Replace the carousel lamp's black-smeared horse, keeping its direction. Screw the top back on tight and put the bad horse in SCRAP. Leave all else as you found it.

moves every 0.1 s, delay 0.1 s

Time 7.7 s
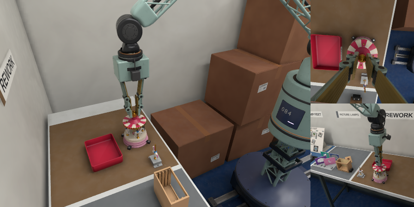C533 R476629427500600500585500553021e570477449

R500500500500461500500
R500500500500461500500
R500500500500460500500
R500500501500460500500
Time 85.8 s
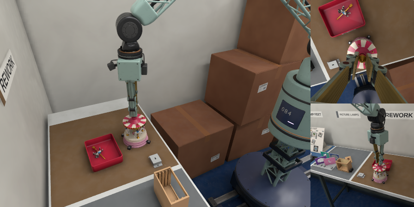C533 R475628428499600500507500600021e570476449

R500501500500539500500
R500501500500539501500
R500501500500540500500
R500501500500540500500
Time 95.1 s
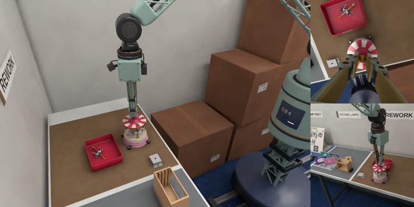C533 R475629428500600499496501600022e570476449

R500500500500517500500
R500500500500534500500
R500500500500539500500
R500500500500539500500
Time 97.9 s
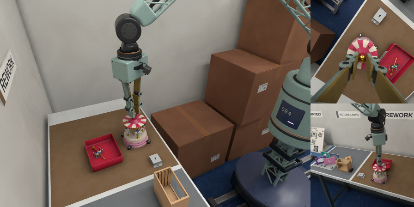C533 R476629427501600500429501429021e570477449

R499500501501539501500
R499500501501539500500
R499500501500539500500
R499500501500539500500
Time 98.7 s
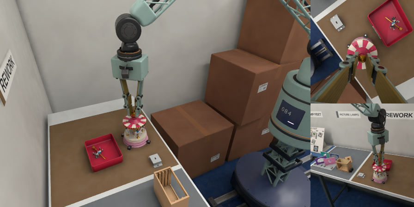C533 R476629427501600499406501534021e570477449

R500500501500539500500
R500500501500540500500
R500500501500537500500
R500500501500522500500
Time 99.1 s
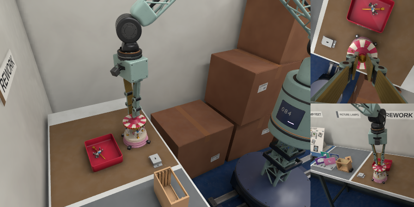C533 R475629427500600499443501582021e570477449

R500500500500507500510
R500500500500502500500
hold
hold
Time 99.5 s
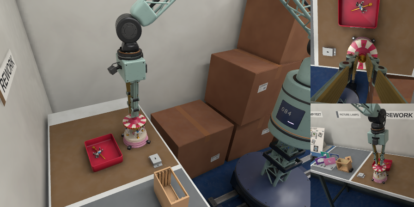C533 R475629427500600499461501592026e570476449

hold
hold
hold
R500500500500483500500
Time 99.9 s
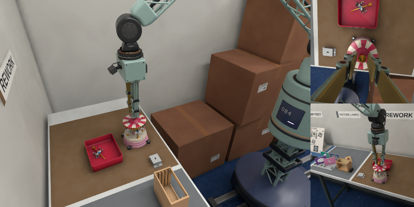C533 R475629427500600499461501592032e570476449

R500500500500467500500
R500500500500461500500
R500500500500461500500
R500500500500461500500
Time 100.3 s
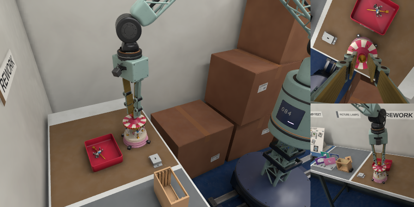C533 R475629427500600499423501564032e570477449

R500500500500461500500
R500500500500460500500
R500500500500460500500
R500500500500461500500
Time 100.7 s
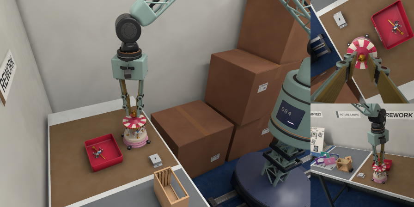C533 R475629427500600499400500500032e570477449

R500500500500461500500
R500500500500461500500
R500500500500461500500
R500500500500461500500
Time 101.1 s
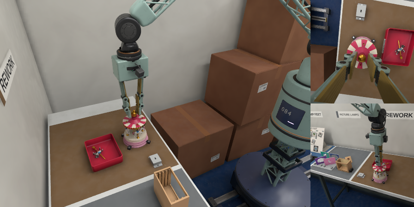C533 R475629427501600500418500443032e570477449

R500500500500461500500
R500500500500461500500
R500500500500461500500
R500500500500461500500
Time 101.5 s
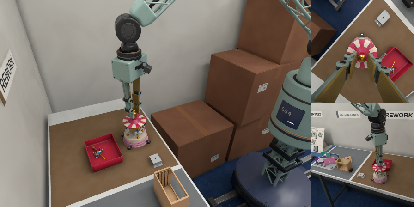C533 R475629427501600500464500407032e570477449

R500500500500461500500
R500500500500461500500
R500500500500461500500
R500500500500461500500
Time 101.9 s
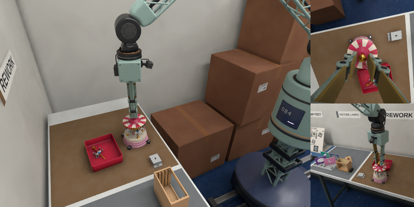C533 R475629427500600500516500401032e570477448

R500500500500461500500
R500500500500461500500
R500500500500461501500
R500500500500461501500
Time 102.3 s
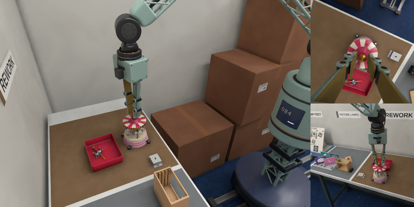C533 R475629427500600500570500428032e570477448

R501500500500461500500
R500501500500461500500
R500500501500461500500
R500500501500461500500
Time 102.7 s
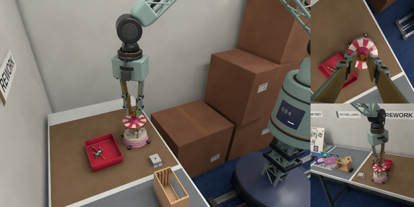C533 R475629427499600500598501480032e570476448

R500500500500461500500
R500500499500461500500
R500500500500461500500
R500500500500461500500
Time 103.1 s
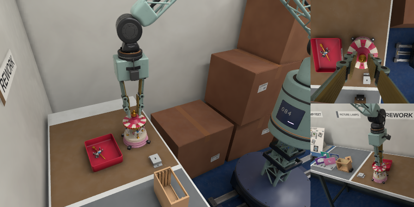C533 R476629428499600500589501546032e570476449

R500500500500461500500
R500500500500461500500
R500500500500461500500
R500500500500461500500
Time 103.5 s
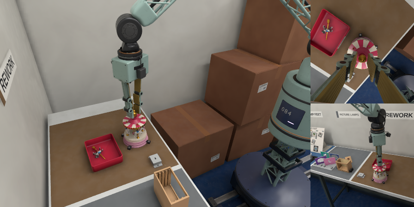C533 R476629428500600500553500585032e570476449

R500500500500461500500
R500500500500463500479
R500500500500476500500
R500500500
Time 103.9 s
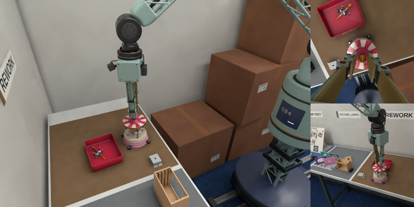C533 R476629428500600500499500600031e570477449

R500500500500499500500
hold
hold
hold
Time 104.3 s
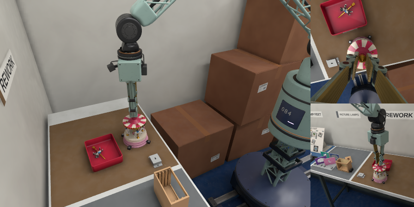C533 R476629428500600500496500600021e570477449

hold
R500500500500517500500
R500500500500534500500
R500500500500539500500
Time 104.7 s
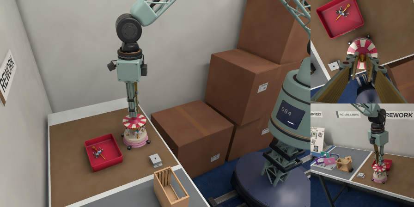C533 R476629428500600500514500599021e570476449

R500500500500539500500
R500500500500539500500
R500500500500539500500
R500500500500539500500
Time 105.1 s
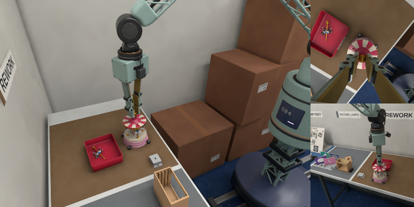C533 R476629428500600500568500573021e570476449

R500500500500539500500
R499500500500539500500
R499500500500539500500
R499500500500539500500
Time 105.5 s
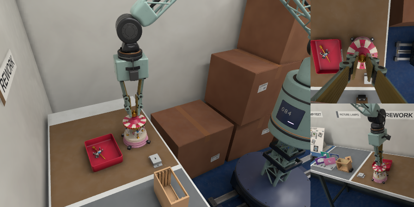C533 R476629428500600500599500514021e570476449

R499500500500539500500
R499500500500540500500
R499500500500539500500
R499500500500539500500
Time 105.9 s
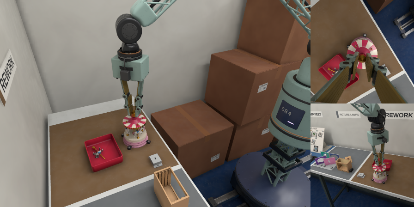C533 R476629428500600500592500462021e570477448

R499500500500539500500
R499500500500539500500
R499500500500539500500
R499500500500540500500
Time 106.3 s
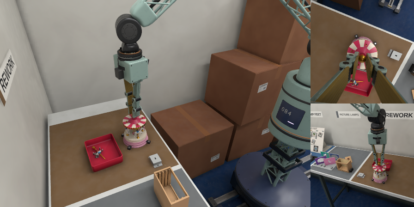C533 R476629428500600500555500416021e570477448

R499500500500539500500
R499500500500539500500
R499500500500539500500
R499500500500539500500
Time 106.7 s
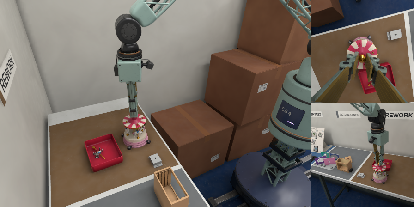C533 R476629427501600500497500400021e570477448

R499500500500540500500
R499500500500539500500
R499500500500539500500
R499500500501539500500
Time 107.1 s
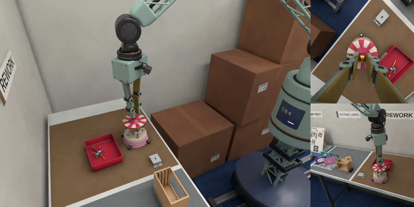C533 R476629427501600500441500419021e570477449

R499500501501539500500
R499500501500539500500
R499500501500540500500
R499500500501539500500
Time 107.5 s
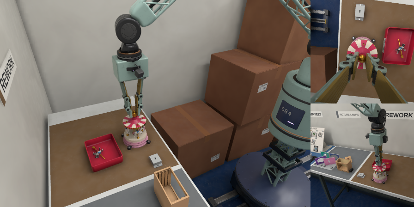C533 R476629427501600499405501467021e569477449

R499500500501539500500
R499500500500539500500
R499500501500539500500
R499500501500539500500
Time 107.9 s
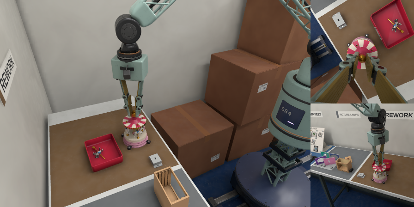C533 R476629427501600500404501527021e569477449

R500500501500539500500
R500500500500540500500
R500500500500540500500
R500500500500536500500
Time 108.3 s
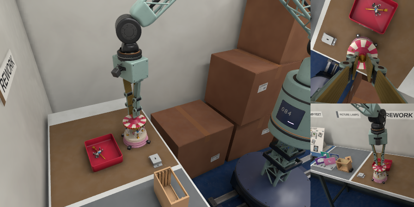C533 R476629427500600499437501577021e570477449

R500500501500522500500
R500500500500508500510
hold
R500500500500501500500
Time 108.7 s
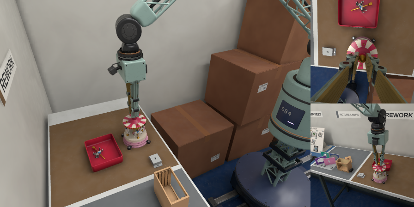C533 R476629427500600499461501592021e570477449

hold
hold
hold
hold
R500500500500483500500
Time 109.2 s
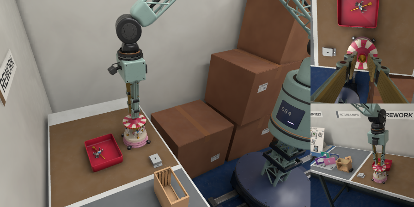C533 R476629428500600499461501592031e570477449

R500500500500466500500
R500500500500460500500
R500500500500461500500
R500500500500461500500
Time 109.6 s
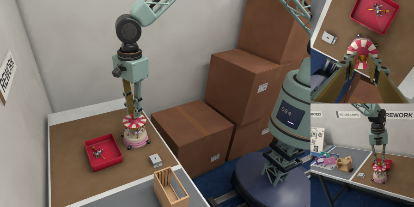C533 R476629428500600500418501558031e570477449

R500500500500461500500
R500500500500460500500
R500500500500461500500
R500500500500461500500
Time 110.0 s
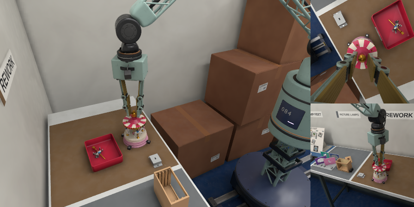C533 R475629428500600500400500501031e570477449

R500500500500461500500
R500500500500461500500
R500500500500461500500
R500500500500461500500
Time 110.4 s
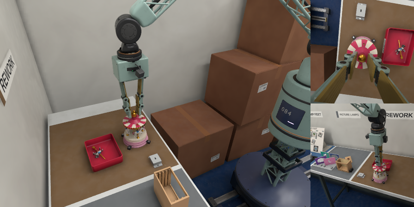C533 R475629428500600500417500444031e570477448

R500500500500461500500
R500500500500461500500
R500500500500461500500
R500500500500461500500
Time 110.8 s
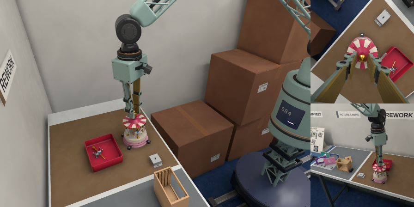C533 R475629428500600500457500410031e570477448

R500500500500460500500
R500500500500461500500
R500500500500461500500
R500500500500461500500
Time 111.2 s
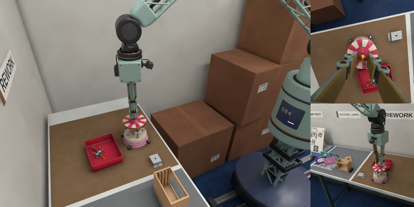C533 R475629428500600500516500401031e570477448

R500500500500461500500
R500500500500461500500
R500500500500461500500
R500500500500461500500
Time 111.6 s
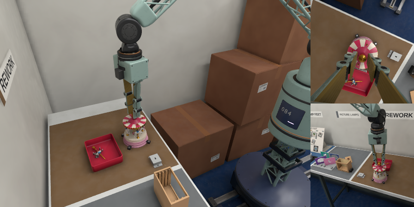C533 R475629428500600500575500434031e570477448

R500500500500461500500
R500500500500461500500
R500500500500461500500
R500500500500461500500
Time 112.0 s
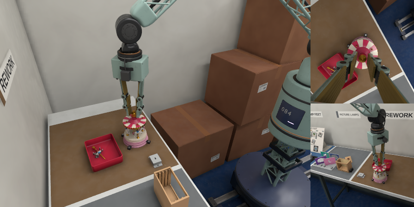C533 R475629428500600500598500481031e570477448

R500500500500461500500
R500500500500461500500
R500500500500461500500
R500500500500461500500
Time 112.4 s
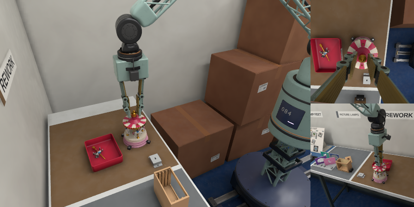C533 R475629428500600500588500547031e570477448

R500500500500461500500
R500500500500461500500
R500500500500461500500
R500501500500461500500
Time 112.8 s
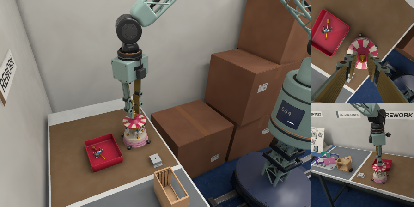C533 R475629428500600500546500589031e570477448

R500501500499460500500
R500500500499463500480
R500499500500477500500
R500500500500492500500
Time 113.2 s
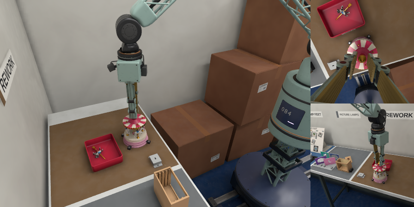C533 R475629428500600499499501600031e570477449

hold
hold
hold
R500500500500500500500
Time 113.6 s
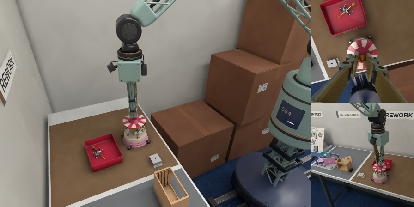C533 R475629428500600499496501600021e570477449

hold
hold
R500500500500517500500
R500500500500534500500
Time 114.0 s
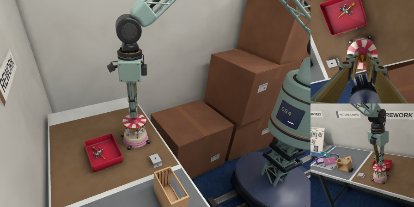C533 R475629428500600499500501600021e570477449

R500500500500539500500
R500500500500539500500
R500500500500539500500
R500500500500539500500
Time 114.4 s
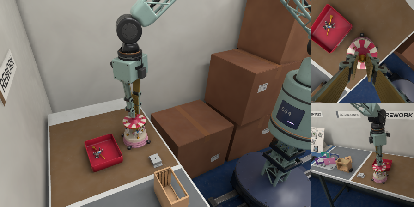C533 R476629428500600500556501583021e570477449

R500500500500539500500
R500500500500539500500
R500500500500539500500
R499500500500539500500
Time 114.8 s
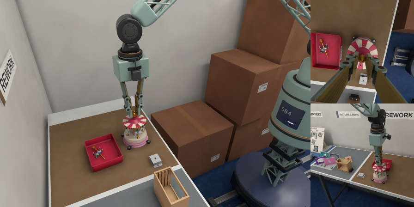C533 R476629428500600500593501536021e570476449

R499500500500539500500
R499500499500539500500
R499500499500539500500
R499500500500539500500
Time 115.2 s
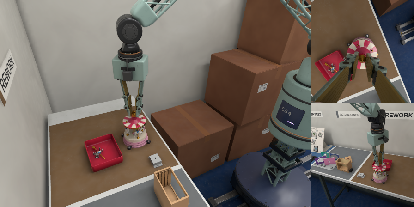C533 R476629428500600500595500470021e570477449

R499500500500540500500
R499500500500540500500
R499500500500539500500
R499500500500539500500
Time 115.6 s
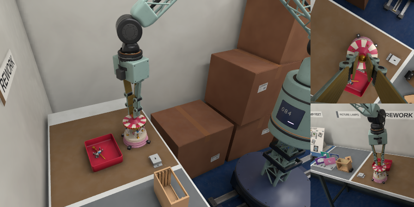C533 R476630428500600500566500425021e570477448

R499500500500539500500
R499500500500539500500
R499500500500539500500
R499500500500539500500
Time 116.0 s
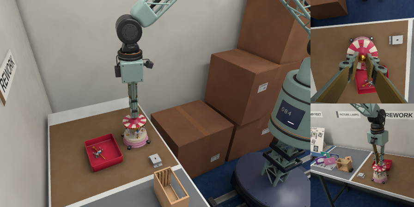C533 R476630428500600500513500401021e570477448

R499500500500539500500
R499500500500539500500
R499500500500539500500
R499500501500539500500
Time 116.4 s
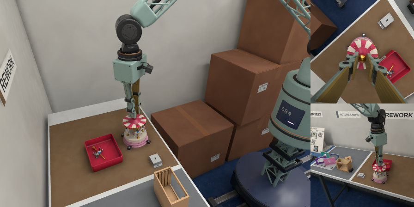C533 R476630427500600500454500411021e570477448

R499500501500540500500
R499500501500540500500
R499500500500539500500
R499500500500539500500
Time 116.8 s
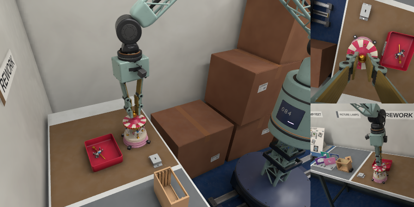C533 R476630427500600500411500454021e570477448

R499500501500539500500
R499500501500539500500
R499500501500539500500
R499500501500539500500
